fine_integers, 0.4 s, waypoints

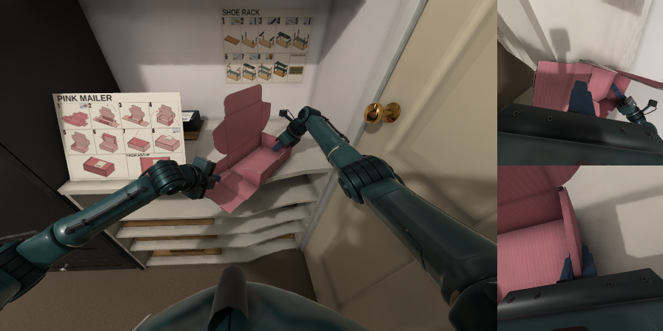R 723 -178 781, 38 39 -84, 73 -68 1, 9. L 520 69 807, 64 -38 -67, 52 -42 74, 0. Base. Head -5 40. Camera 113 -6 1196, 76 -6 -64, -8 -100 0
72306,-17769,78122,-25841,-11277,-7713,901,51956,6895,80653,21137,10759,5719,0,0,0,0,-799,6972

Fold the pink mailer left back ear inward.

72225,-17784,77612,-25791,-11145,-7775,13,57959,8507,79989,21110,10751,5749,0,6,-15,1,-799,6972
